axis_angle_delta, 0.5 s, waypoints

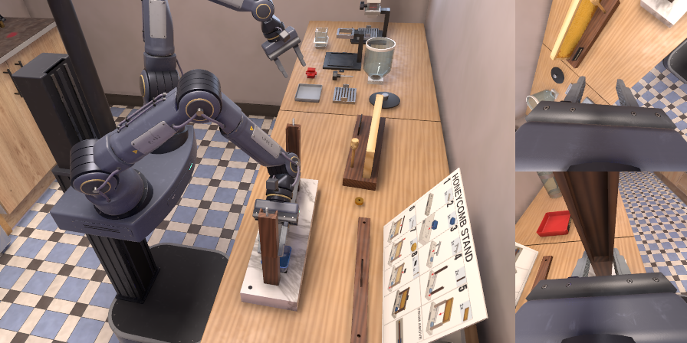R 505 -233 167, 1 -88 -48, -100 -1 0, 40. L 458 379 338, 40 9 -91, -78 -49 -39, 58. Base. Camera 671 -834 981, -22 72 -66, 97 23 -6

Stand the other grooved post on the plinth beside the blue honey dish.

right position: 0.0 0.0 -1.5; rotation: -0.27 0.92 0.28 0.1; gripper: 3.2
left position: 0.0 0.0 0.0
base: 0.0 0.0 0.0
